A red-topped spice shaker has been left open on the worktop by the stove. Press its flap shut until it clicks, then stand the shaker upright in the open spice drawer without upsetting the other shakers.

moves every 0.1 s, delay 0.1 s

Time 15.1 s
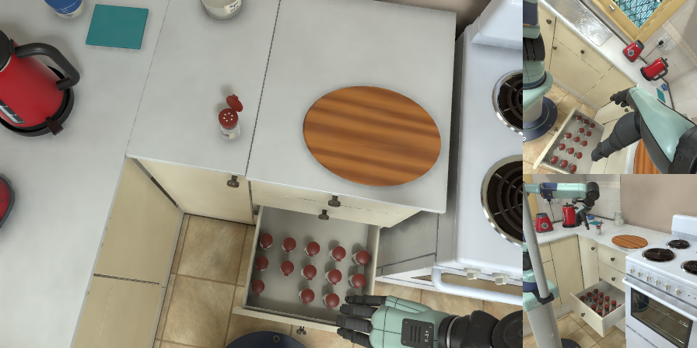C573 R545676238500600500401500517096t515488623i521606624m504606625r487607622l472604602e506619170

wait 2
Ri501500500r500489501l500498501
Ri502500500m501500500r500458494l502476507
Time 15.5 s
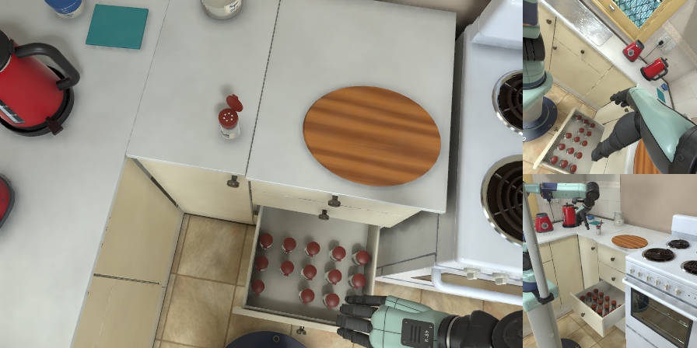C573 R545677238500600500401500517096t515488623i521606624m504606625r487604622l472604603e506619170

Rm502500500r502437467l506446496
Rm502500500r503451448l507440468
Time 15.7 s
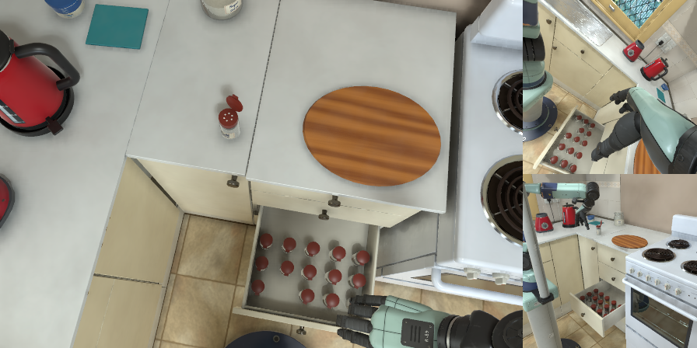C573 R545677238500600500401500517096t515488623i523605624m505606625r488560612l474575609e506619170

Ri501500500r502479458l505464455
Rl501490466
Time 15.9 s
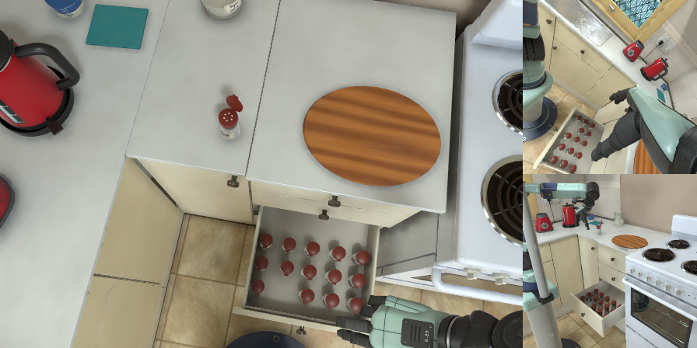C573 R545676238500600500401500517096t515488623i523606624m506606625r490540579l478540585e506619170

hold
Rt500501500i500499500m500499500r500501495l500501494
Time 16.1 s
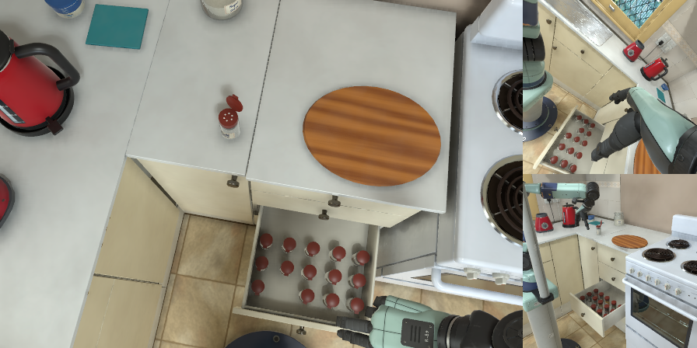C573 R545676238500600500401500517096t515488623i524605624m506606625r490539570l478538564e506619170

R498501505500502501500t500512501i500485501m500488500
R495501513500506502500t500512501i500485501
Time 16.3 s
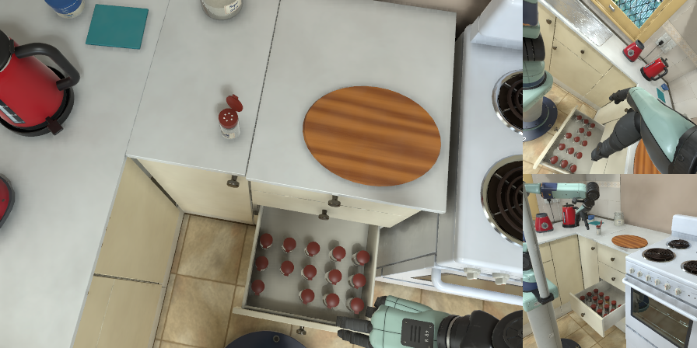C573 R545677238500600500402500518095t515492624i524600625m506603625r490540567l478539560e506619170

R492503523500511503500t500514501i500488500m500488500
R489503530500515504500t500511500m500488500
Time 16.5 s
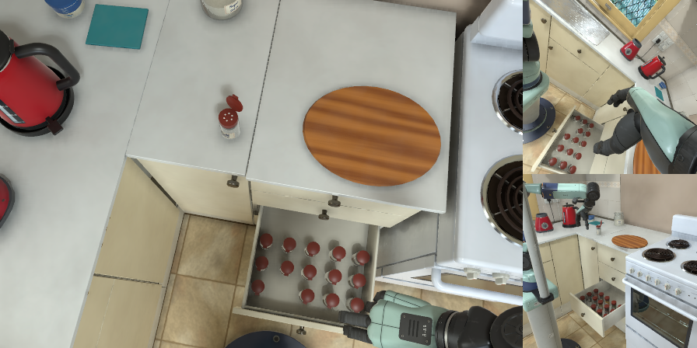C573 R543677242498600500403498523076t515501624i524590625m506594625r490540566l478539560e507619171

R488504534500518505500t500506500i500495500m500495500
R487504535501519505500t500504500m500495500
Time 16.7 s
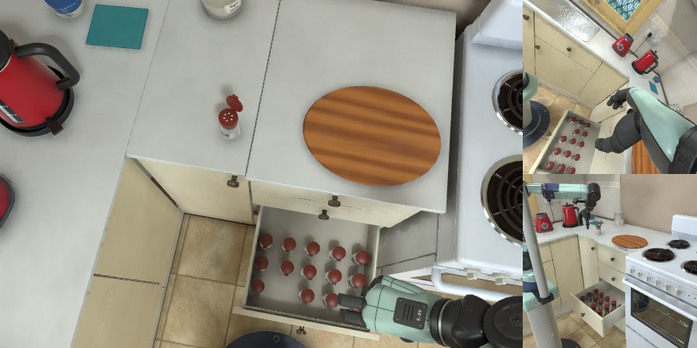C573 R541678248495600500406495534065t515507624i524587625m506587625r490540566l478539560e507619172

R488504534501520505500t500505500m500499500
R488503532501521505500t500512499i500495500m500495499r500500497l501500498
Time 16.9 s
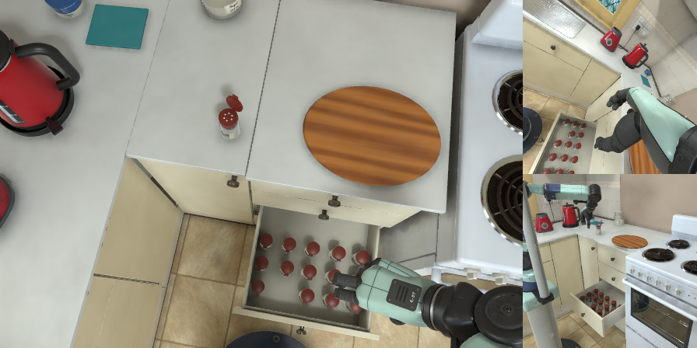C573 R538678254492600501411493545062t515509624i524585625m506586625r490540566l478539560e508619173

R489503531501521506500t500504500i500497500m500497500r500500499l501500500
R489503529501521506500t500496500i500501500m500499500r500500501
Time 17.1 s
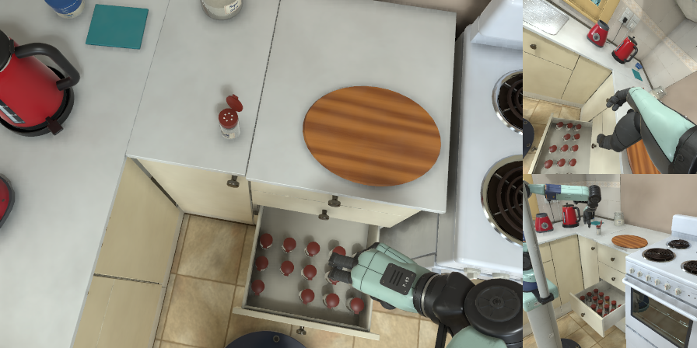C573 R536679260489599502418489556052t515515624i524582625m506583625r490540564l479539559e507619173

R490504529501521506500m500501500l500500501
R490503527501521505500
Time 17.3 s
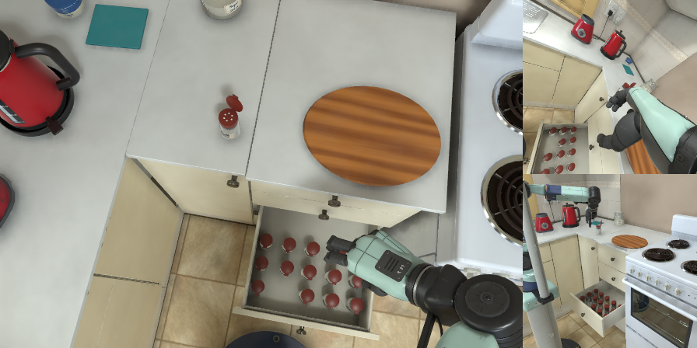C573 R534680265485599504427486566059t515510624i524584625m506584625r490540566l479539559e507619173

R490503527501521505500m500501500
R490503526501521505500
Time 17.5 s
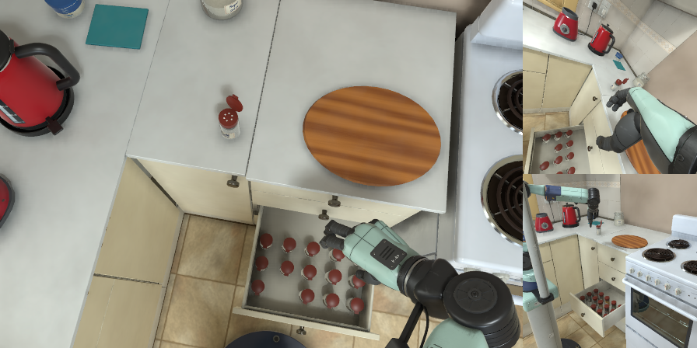C573 R533680269484598506434485573060t515509624i524585625m506584625r490540566l479539560e507619173

R490503526500521506500
R491503525501520505500
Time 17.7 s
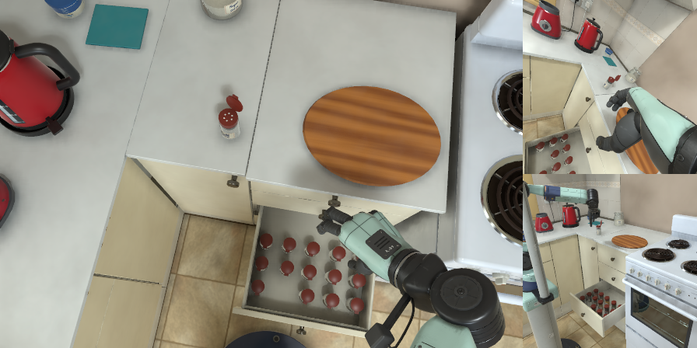C573 R530681275480598509447482583061t515509624i524585625m506585625r490540566l479539560e505619172

R491503525501520505500
R491503524501521505500
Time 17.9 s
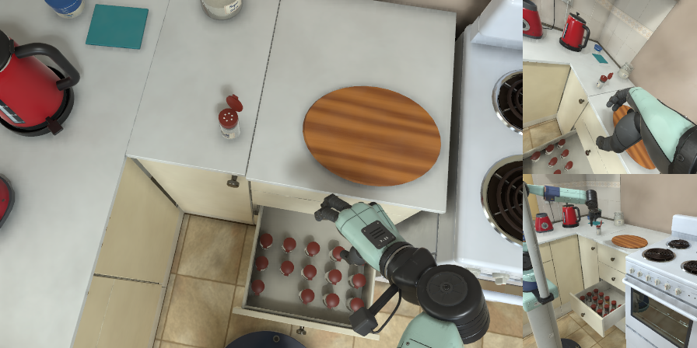C573 R529681278479597511456481588061t515509624i524585625m506585625r490540566l479539560e505619172

R491503524500521506500
R490503524501521505500
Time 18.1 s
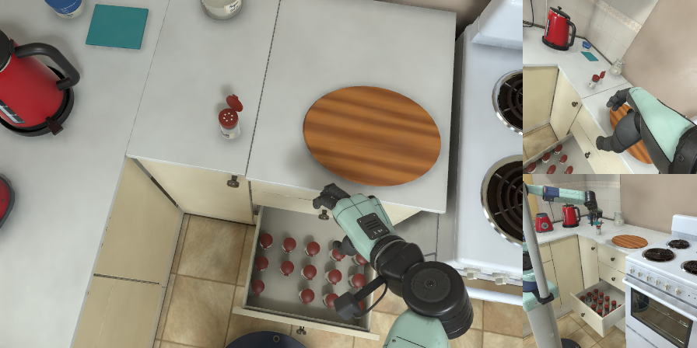C573 R527682284476596514472479594061t515509624i524585625m506585625r490540566l479539560e504619171

R490503524501521505500
R490503523501521505500
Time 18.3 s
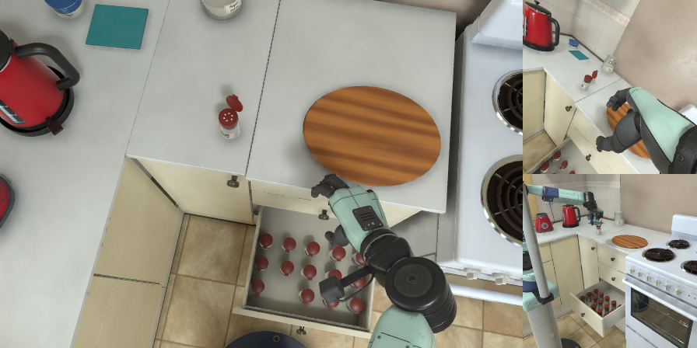C573 R525682289475595518485478596061t515509624i524585625m506585625r490540566l479539560e503619171

R491503523500521505500
R491503524500520505500
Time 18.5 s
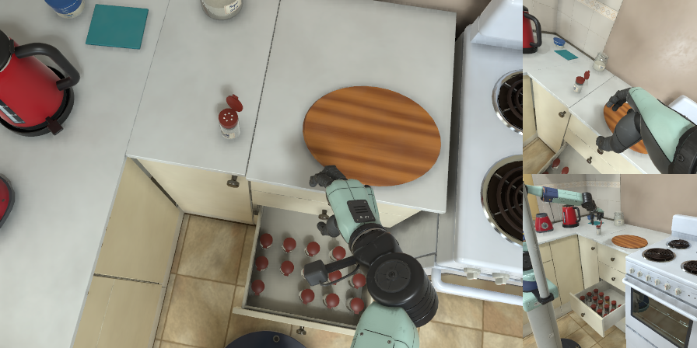C573 R523683293475594521499478598061t515509624i524585625m506585625r490540566l479539560e502619171

R491503524500520505500
R491504524501521505500
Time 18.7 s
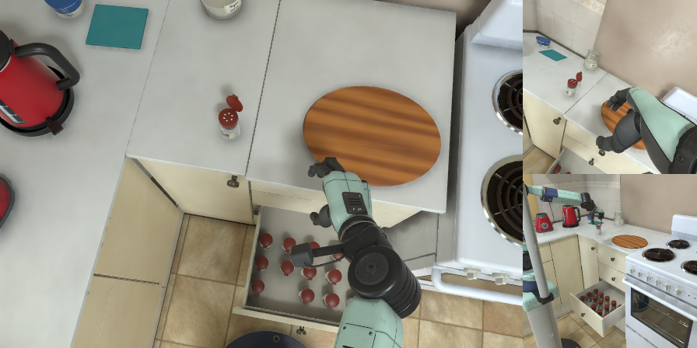C573 R522683296474594523508478597061t515509624i524585625m506585625r490540566l479539560e502619171

R490503523501521505500
R490504524501521505500
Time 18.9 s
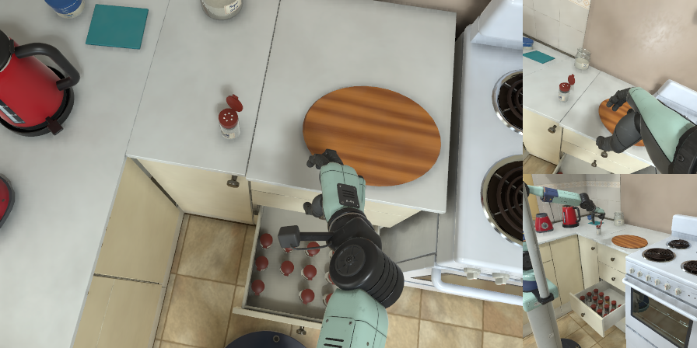C573 R520684302475593528525478594061t515509624i524585625m506585625r490540566l479539560e501619173

R490504524500521506500
R490504525500521506500
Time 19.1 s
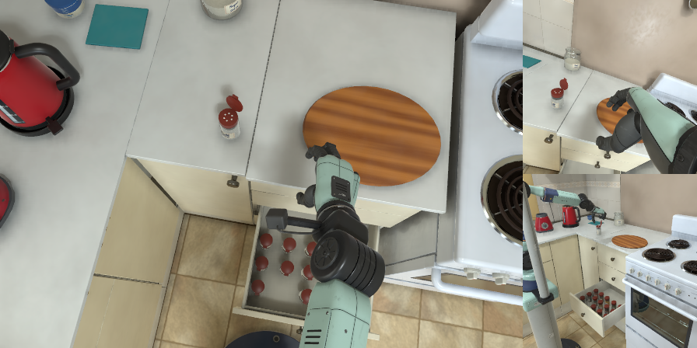C573 R519685305475592530535479591061t515509624i524585625m506585625r490540566l479539560e501619174

R489503525500521506500
R489503525501520505500e486504520
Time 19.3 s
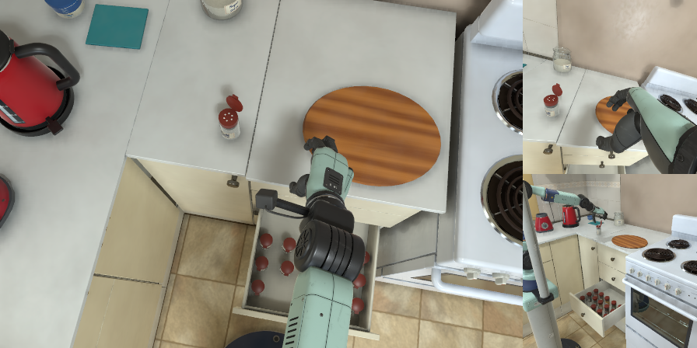C573 R516685311476591534550482585061t515509624i524585625m506585625r490540566l479539560e498620179

R489504525501521505500e483505523
R490504526501521505500e479507525
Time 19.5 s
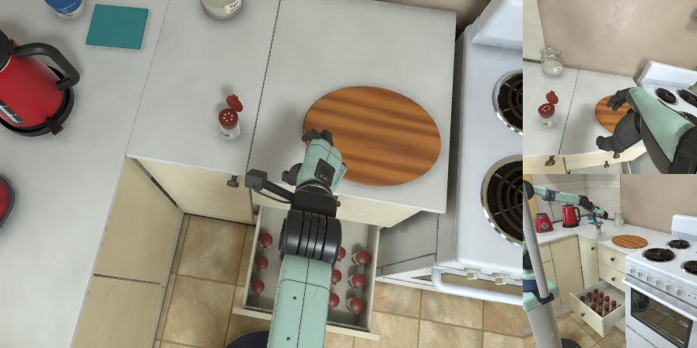C573 R515686316478590537561483578061t515509624i524585625m506585625r490540566l479539560e496620182

R489504527500521506500
R489504527500521506500
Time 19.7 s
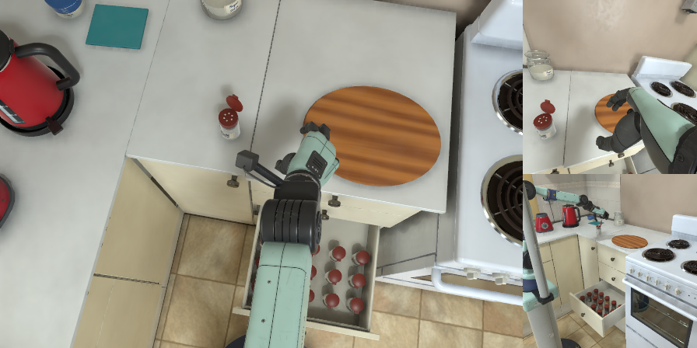C573 R513687321480589540571485569061t515509624i524585625m506585625r490540566l479539560e491622187

R489504528500521506500
R488504529501521505500
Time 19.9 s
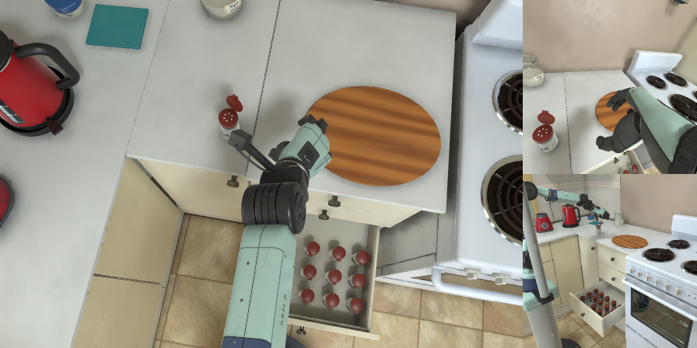C573 R511687326482589543580488559061t515509624i524585625m506585625r490540566l479539560e486624193

R488504530501521505500
R486505531500521505500
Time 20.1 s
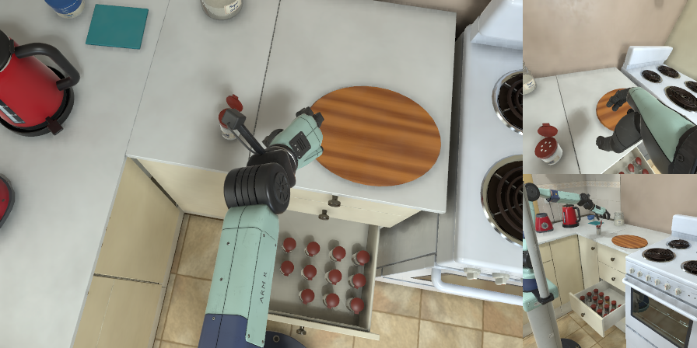C573 R509688331484588545587491548061t515509624i524585625m506585625r490540566l479539560e481628199

R487505533500521505500
R485506535500521505500
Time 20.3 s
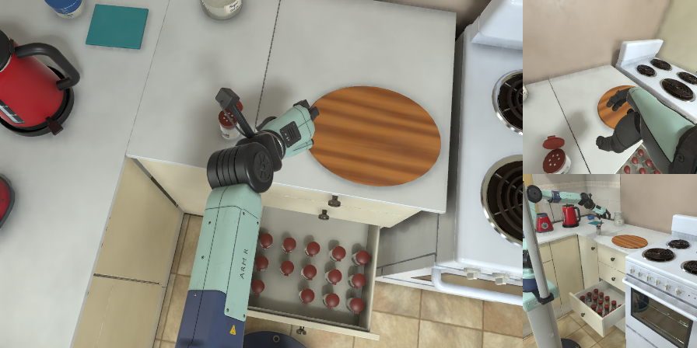C573 R506689337488587547593494536061t515509624i524585625m506585625r490540566l479539560e476632207

R485506537501520505500
R484507540501519505500
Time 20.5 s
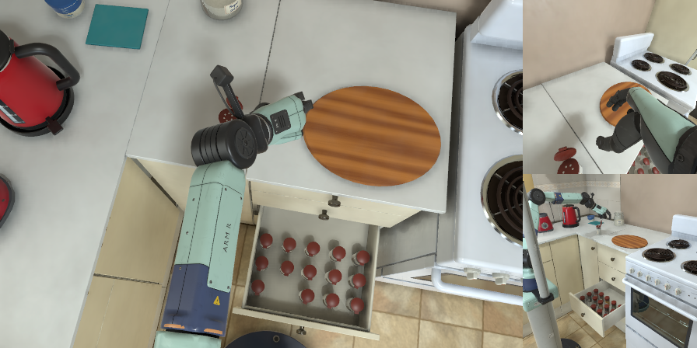C573 R504689342491587548596496527061t515509624i524585625m506585625r490540566l479539560e474635210

R485507538500514504500
R487507534
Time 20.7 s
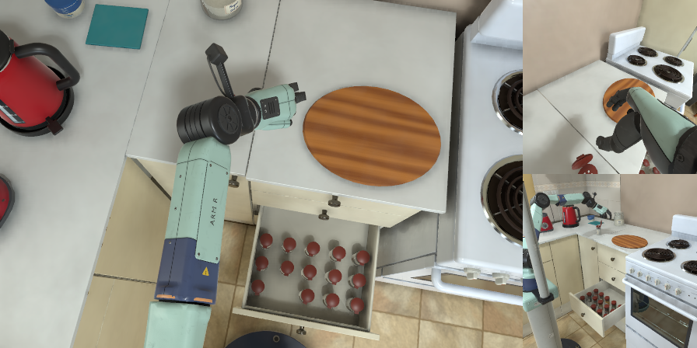C573 R501691351494587550599499513061t515509624i524585625m506585625r490540566l479539560e471647224

R490504525500502501500
R494503516
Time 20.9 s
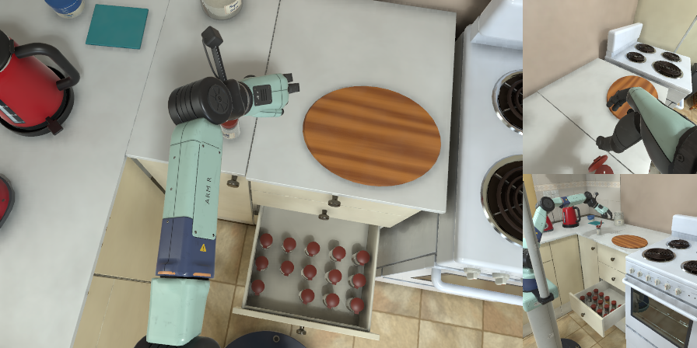C573 R499692356495587549599500511061t515509624i524585625m506585625r490540566l479539560e471653229

R497501508
hold
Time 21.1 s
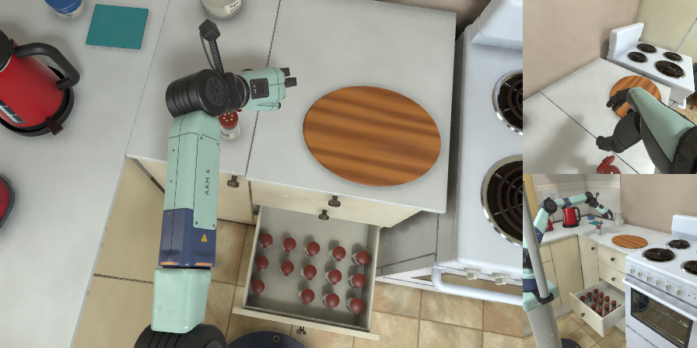C573 R498692358494587549599500511061t515509624i524585625m506585625r490540566l479539560e472655231

hold
hold
R499510500
